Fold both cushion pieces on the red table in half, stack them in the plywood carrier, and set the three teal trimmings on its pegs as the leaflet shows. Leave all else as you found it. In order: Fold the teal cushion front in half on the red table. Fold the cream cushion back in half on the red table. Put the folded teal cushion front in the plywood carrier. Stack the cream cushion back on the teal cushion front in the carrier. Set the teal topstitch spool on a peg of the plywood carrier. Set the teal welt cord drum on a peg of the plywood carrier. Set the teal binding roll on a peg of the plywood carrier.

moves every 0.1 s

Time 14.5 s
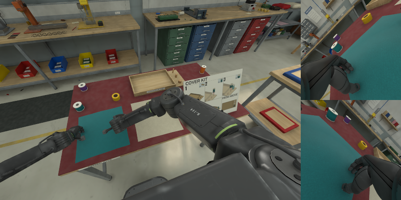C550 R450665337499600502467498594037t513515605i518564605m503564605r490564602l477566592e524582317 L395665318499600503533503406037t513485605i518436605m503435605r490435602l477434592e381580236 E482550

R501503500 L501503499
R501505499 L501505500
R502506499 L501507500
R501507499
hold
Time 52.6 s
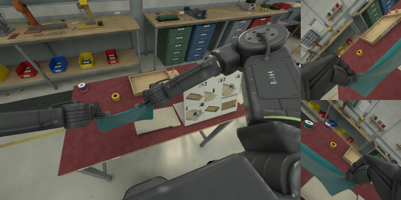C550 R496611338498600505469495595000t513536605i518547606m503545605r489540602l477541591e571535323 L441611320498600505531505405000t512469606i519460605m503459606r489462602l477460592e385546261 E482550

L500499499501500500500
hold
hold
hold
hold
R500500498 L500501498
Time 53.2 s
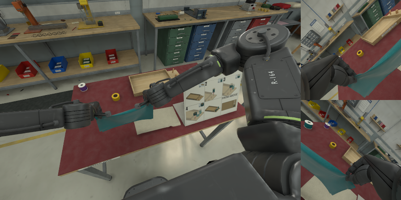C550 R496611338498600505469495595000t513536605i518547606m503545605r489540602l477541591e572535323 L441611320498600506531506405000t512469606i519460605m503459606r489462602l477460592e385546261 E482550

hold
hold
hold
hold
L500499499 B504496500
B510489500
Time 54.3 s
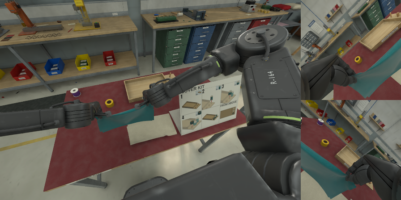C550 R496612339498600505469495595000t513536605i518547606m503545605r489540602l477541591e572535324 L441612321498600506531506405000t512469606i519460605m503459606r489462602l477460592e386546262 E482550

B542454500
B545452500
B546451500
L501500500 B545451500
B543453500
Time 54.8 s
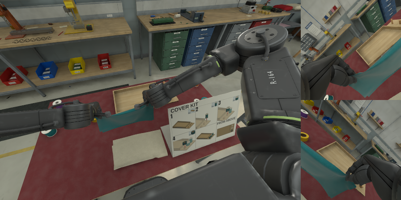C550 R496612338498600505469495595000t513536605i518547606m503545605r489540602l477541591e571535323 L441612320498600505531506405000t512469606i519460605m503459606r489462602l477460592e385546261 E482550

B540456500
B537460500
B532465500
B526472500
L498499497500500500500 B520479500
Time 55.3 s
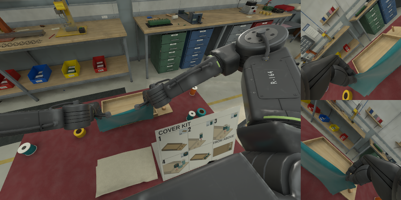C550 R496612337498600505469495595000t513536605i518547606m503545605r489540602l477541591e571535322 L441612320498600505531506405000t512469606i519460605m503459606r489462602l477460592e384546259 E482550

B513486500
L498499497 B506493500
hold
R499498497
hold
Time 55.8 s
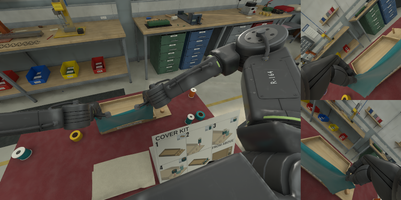C550 R496611338498600505469495595000t513536605i518547606m503545605r489540602l477541591e571535323 L441611320498600505531506405000t512469606i519460605m503459606r489462602l477460592e385546261 E482550

hold
hold
hold
hold
hold
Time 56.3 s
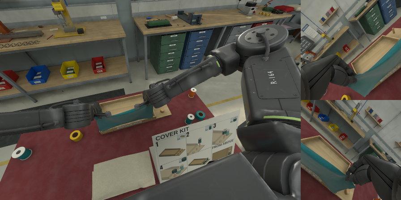C550 R496611338498600505469495595000t513536605i518547606m503545605r489540602l477541591e571535323 L441612320498600505531506405000t512469606i519460605m503459606r489462602l477460592e385546261 E482550

hold
hold
hold
hold
hold
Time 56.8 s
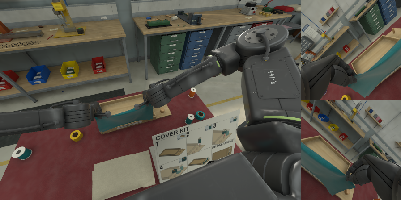C550 R496611338498600505469495595000t513536605i518547606m503545605r489540602l477541591e571535323 L441612320498600505531506405000t512469606i519460605m503459606r489462602l477460592e385546261 E482550

hold
hold
hold
hold
hold
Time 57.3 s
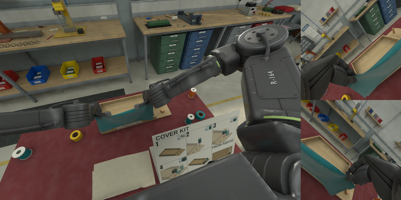C550 R496611338498600505469495595000t513536605i518547606m503545605r489540602l477541591e571535323 L441612320498600505531506405000t512469606i519460605m503459606r489462602l477460592e385546261 E482550

hold
hold
hold
R500510498 L500510499
R499522498 L499521501
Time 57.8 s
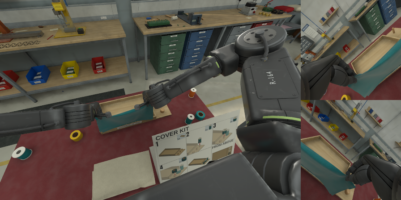C550 R496613338498600505469495595000t513536605i518547606m503545605r489540602l477541591e571535324 L441613320498600505531506405000t512469606i519460605m503459606r489462602l477460592e385546261 E482550

R497535503500501500500 L496534508499501500500
R495541511499501500500e485525508 L494540516
R492538523e485524507 L490537527499501499500
R489530534498500500500e487524505 L488530535499500499500
R487522541e487521504 L486523542499500499500
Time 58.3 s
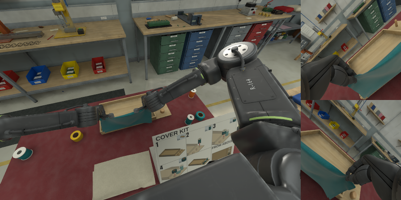C550 R492629346499600503470497595000t513536605i518547606m503545605r489540602l477541591e566546326 L437629330499600503530503405000t512469606i519460605m503459606r489462602l477460592e388555265 E482550

R487518544499500500500e483519504 L486518545499500500500
R487517545499500500500e479515505 L486517545499500500500
R487518545 L486518544
R487521542499500500500 L487521542499500499500e521512520
R487523540 L488524540e524513521
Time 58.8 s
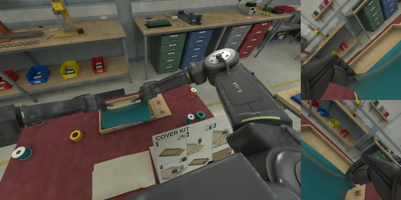C550 R487637365500600500470500595000t513536605i518547606m503545605r489540602l477541591e558552328 L431637349500600500530500405000t512469606i519460605m503459606r489462602l477460592e395558272 E482550

R489526536500500500500 L489526536
R490528532500500500500 L490528532
R492530526 L492530526
R492531522 L493531522500500500500
R493531519 L494531519
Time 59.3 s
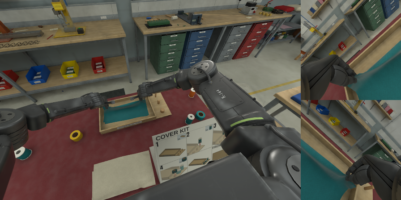C550 R483650377500600499470501595000t513536605i518547606m503545605r489540602l477541591e547562327 L427650361500600499530499405000t512469606i519460605m503459606r489462602l477460592e405566279 E482550

R494531517e477534491 L495531517
R496528514 L496528514
R497523511t502515494i499492497 L497523511t502482493
R498514507t501509496i499495498m501498499r500503501l499504501 L498514507t502487495i499504498m500501498r500496501l499497500
Rt500498499i499501499m501504500r500509501l499507501 Lt501498498i500492501m500493499r500490501l499492501
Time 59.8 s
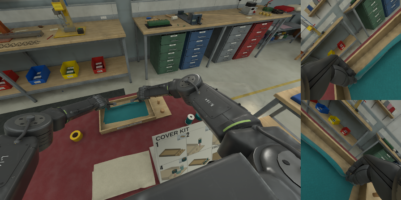C550 R481660383500600500470500595000t513536605i518547606m503545605r489541602l477543592e539573324 L426660366500600499530499405000t512469605i518460605m503459605r489460602l476459592e415576282 E482550

Rt500491500i499506500m500508500r500513500l499512500 L500501500t501504499i500488501m500490499r500489500l499486501
Rt500489500i500506500m500508500r500510500l500509500 Lt501505499i500486501m500488500r500489499l500488500
Ri500505500m500505500r500506500 Lt501507500i499488500m500493500
Rt500496500l501504500 Lt500503500i499495499l501497499
hold
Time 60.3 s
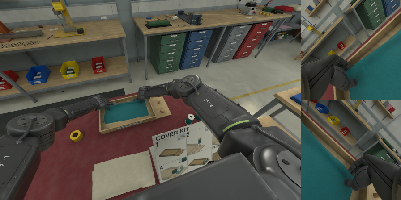C550 R481661383500600500470500595015t513525605i518553605m503553605r489553602l477554592e539574324 L426661367500600500530500405015t513475604i518446605m503447605r489447602l476445592e416576282 E482550

R501499498
hold
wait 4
L501498497
hold
hold
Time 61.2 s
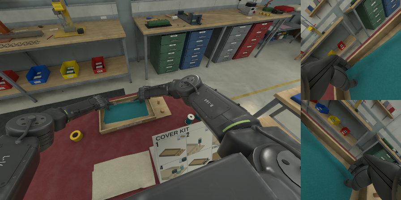C550 R481661383500600500470500595015t513525605i518553605m503553605r489553602l477555592e539574324 L426660367500600500530500405015t512474604i517447605m503447605r489447602l477445592e415576282 E482550

L500499498
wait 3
R500490499t500498500i500502500m500502500r500503500l500502500 L500490500t500502500i500498500m500498500r500497500l500498500
R500481500l500503500 L500481501t500504500i500497500m500496500r500496500l500496500
R500472500t500496500i500504500m500504500r500504500l500504500 L500472500i500497500r500496500
R501467496t500498500i500502500m500502500l500502500 L502467496501500500500t500503500i500497500m500497500l500497500e485477500
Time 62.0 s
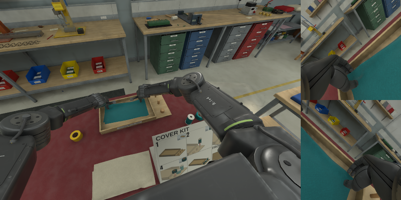C550 R481657383500600500470500595018t513524605i518555605m503555605r489556602l477557592e541571325 L425657367500600500530500405019t512477604i517444605m503445605r489444602l477443592e413573282 E482550

R503459489501500500500t500496500i500504500m500504500r500504500l500504500e519470508 L504459488t500503500i500497500m500497500r500497500l500497500e477470495
R505453480t500498500i500502500m500502500r500502500l500502500e526464508 L506453480501500501500t500503500i500497500l500497500e472465490
R507451469501500501500t500497500i500502500m500502500r500502500l500503500e530463506 L509451469501500501500e467466484
R507453460501500501500i500501500m500501500l500501500 L512453461502500500500e468467482
R507458452 L515457454
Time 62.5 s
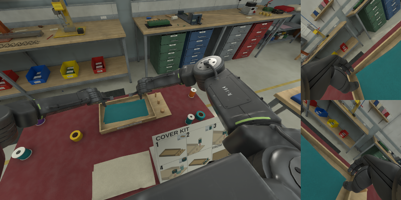C550 R482637375499600502470498595027t512520605i518559605m503559605r489560603l477561592e552556328 L428637359499600502530502405027t512481604i517440605m503441605r489441602l477438592e401559277 E482550

R506462448501500500500 L516461450501500500500
R505464446 L516465448
R504466446501500500500e516479498 L516466447i500499500m500499500
R505466446e512479497 L517467447500500500500i500501500m500500501
R505467446e509480497 L517466447501500500500i500501500
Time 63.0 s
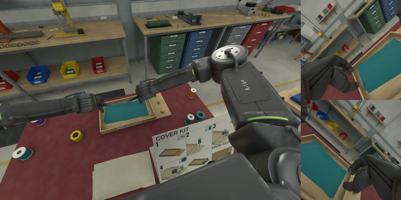C550 R485623353498600504470496595028t512519605i518559605m503559605r489560603l477561592e562548327 L435623338499600504531504405028t512481604i517440605m503440605r489441602l477438592e390550267 E482550

R505470448500500500500e506483497 L516470449e485486481
R504471453e502479498 L514471455500500501500
R503478464500500500500e495478498 L511478466
R502486476e493481498 L507486477
R502493487 L504493487
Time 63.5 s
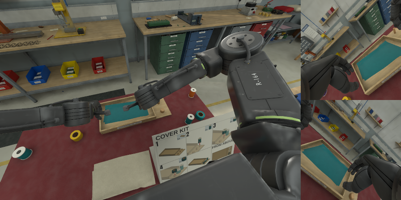C550 R486611336498600505470495595028t512519605i518559605m503559605r489560603l477561592e562538327 L440611322498600505531506405027t512481604i517441605m503441606r489441602l477438592e385544261 E482550

hold
hold
hold
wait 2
R500500499
L501500500
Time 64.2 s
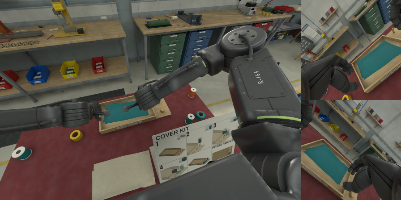C550 R486610335498600505470495595028t512519605i518559605m503559605r489560603l477561592e562537326 L441610320498600505531505405027t512481604i517441605m503441606r489441602l477438592e385544261 E482550

hold
hold
hold
hold
B495503500
B487509500
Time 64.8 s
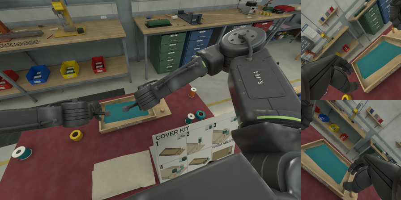C550 R486611334498600504470496595028t512519605i518559605m503559605r489560603l477561592e562537325 L441611320498600504531505405027t512481604i517441605m503441606r489441602l477438592e385543260 E482550

R500498497501500500500 B478516500
B470523500
B462528499
B456532499
B451535500
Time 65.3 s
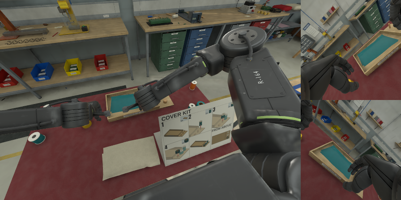C550 R486610334498600505470495595028t512519605i518559605m503559605r489560603l477561592e563537329 L441610320498600505531505405027t512481604i517441605m503441606r489441602l477438592e386544264 E482550

B448538500
B447539499
B448538499
R500500499 B449537499
B452535500
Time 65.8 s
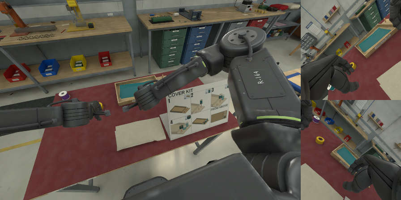C550 R486610335499600505470495595028t512519605i518559605m503559605r489560603l477561592e563537330 L441610321498600505531505405027t512481604i517441605m503441606r489441602l477438592e387544265 E482550

B457531500
B464526500
B471521499
B479516499
B488509500
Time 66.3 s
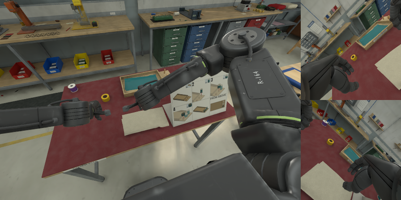C550 R486610336499600505470495595028t512519605i518559605m503559605r489560603l477561592e563537328 L441610321498600505531505405027t512481604i517441605m503441606r489441602l477438592e386544263 E482550

hold
hold
hold
hold
hold
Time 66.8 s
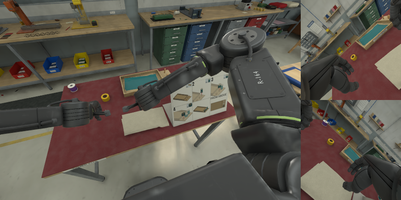C550 R486611335498600505470495595028t512519605i518559605m503559605r489560603l477561592e562537325 L441610320498600504531505405027t512481604i517441605m503441606r489441602l477438592e385544260 E482550

hold
hold
hold
L501500500
hold
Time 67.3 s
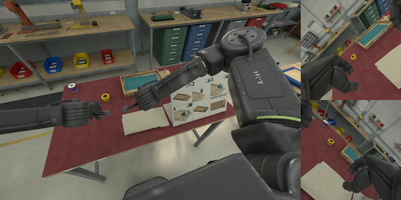C550 R486610335498600505470495595028t512519605i518559605m503559605r489560603l477561592e562537326 L441610320498600504531505405027t512481604i517441605m503441606r489441602l477438592e385544261 E482550

hold
R505505498 L505505498
R510514498 L510514498
R519527497499501500500 L518527499500501500500
R527537497 L526537499499502500500
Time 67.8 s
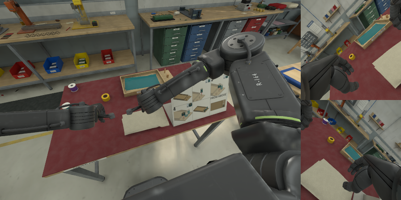C550 R490616335499600505470495595028t512519605i518559605m503559605r489560603l477561592e564540326 L444616321498600504530505405027t512481604i517441605m503441606r489441602l477438592e387546264 E482550

R533545496499502500500e520527498 L531545498e523529528
R536549495e520528496 L534548498499502500500e526532528
R537550494499502500500e520529495 L535550497500502499500e529535526
R536550494e524535492 L535550497500502499500e530536523
R534548494499502499500e529540487 L533548497500502499500e530535520
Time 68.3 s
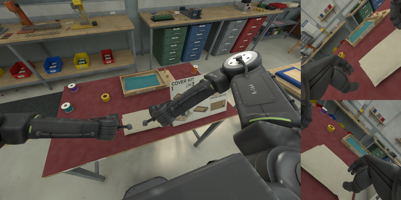C550 R505637333499600503473496596028t512519605i518559605m503559605r489560603l477561592e573552324 L458637320499600503528503404027t512481604i517441605m503441606r489441602l477438592e398560275 E482550

R531544495e531542484 L530543497
R525534496 L523533497
R517522497500501500500 L515522498500501500500
R509511498 L507511498
R503504498
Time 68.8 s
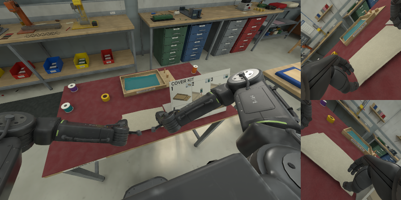C550 R513649332499600503474497597028t512519605i518559605m503559605r489560603l477561592e582564319 L466649319499600502526503403027t512481604i517441605m503441606r489441602l477438592e406570280 E482550

hold
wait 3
R499499499
R498499500 L499499499
hold
hold
